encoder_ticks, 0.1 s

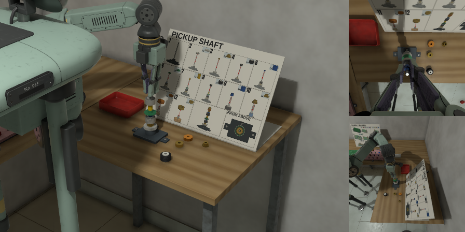R joints -61 106 66 119 64 101 -65, 601 -19 168, 0 0 -100, 1 -100 0, 12. Torso joints 572. Base. Camera -683 -969 953, 73 49 -48, 56 -83 1
1354,3259,2801,3402,2773,3203,1310,12,572,0,0,2048

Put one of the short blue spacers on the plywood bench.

1363,3281,2762,3365,2742,3237,1316,0,572,0,0,2048
